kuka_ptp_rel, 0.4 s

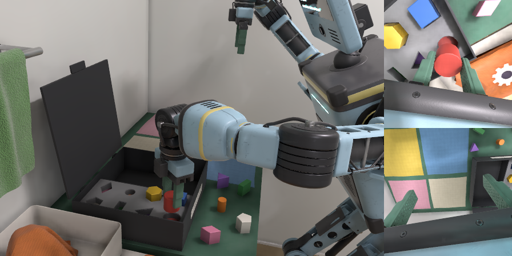R joints 161 32 -90 94 -50 109 -111, 405 -149 444, 0 0 -100, 0 100 0, 110. L joints 129 41 -106 88 99 -83 81, 568 256 129, 0 1 -100, -58 81 1, 41. Torso joints 398. Base. Camera 509 960 629, 3 -92 -40, -100 -6 6

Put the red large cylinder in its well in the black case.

R: PTP_REL {A1 0.11, A2 -0.05, A3 0.04, A4 -0.14, A5 0.03, A6 0.10, A7 -0.03}
L: PTP_REL {A1 -0.82, A2 -0.04, A3 -0.09, A4 0.12, A5 -0.64, A6 0.73, A7 0.24}
L: GRIP(28.0)
